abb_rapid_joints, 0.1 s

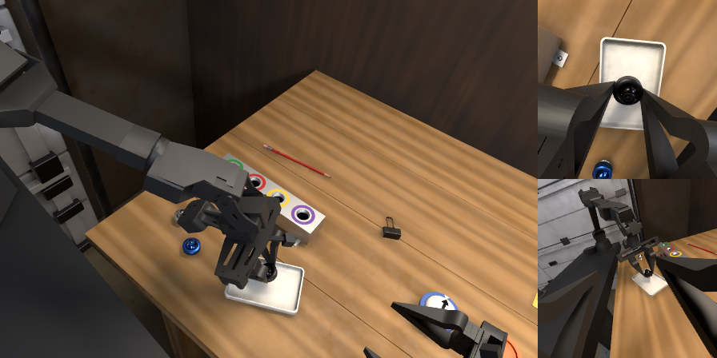R joints 10 6 130 90 81 46, 340 -217 195, -6 99 -11, 100 6 -3, 66. L joints 58 39 70 0 53 169, 366 -22 45, 16 -25 -95, -93 -36 -7, 31. Camera 113 -192 610, 53 40 -74, 68 -73 9
T_ROB_R: MoveAbsJ [9.9,5.8,130.2,90.1,81.3,45.8], vmax, fine, tool0;
T_ROB_R: g_MoveTo 66.0;
T_ROB_L: MoveAbsJ [58.2,38.8,70.2,-0.4,53.5,168.7], vmax, fine, tool0;
T_ROB_L: g_MoveTo 30.6;

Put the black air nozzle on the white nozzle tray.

T_ROB_L: MoveAbsJ [58.2,39.3,71.5,-0.4,51.6,168.7], vmax, fine, tool0;
T_ROB_L: g_MoveTo 26.1;
